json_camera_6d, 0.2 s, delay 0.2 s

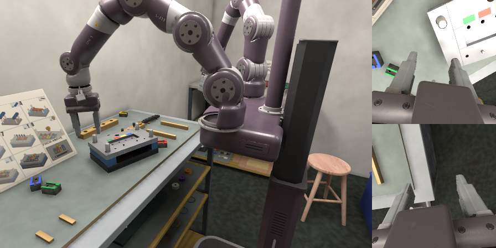R 98 -202 1253, -30 84 46, 44 -31 85, 70. L -329 21 764, 1 92 39, 98 -10 20, 54. Base. Camera 462, 3 -93 -36
{"right": {"position": [0.098, -0.202, 1.253], "rotation": [-0.849, -0.452, 0.275, 0.437, -0.305, 0.846], "gripper": 0.070}, "left": {"position": [-0.329, 0.021, 0.764], "rotation": [-0.220, -0.377, 0.900, 0.975, -0.096, 0.199], "gripper": 0.054}, "base": [0.000, 0.000, 0.000]}

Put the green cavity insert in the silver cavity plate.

{"right": {"position": [0.098, -0.202, 1.252], "rotation": [-0.849, -0.452, 0.275, 0.437, -0.306, 0.846], "gripper": 0.070}, "left": {"position": [-0.364, 0.058, 0.702], "rotation": [-0.722, -0.280, 0.633, 0.692, -0.262, 0.673], "gripper": 0.054}, "base": [0.000, 0.000, 0.000]}
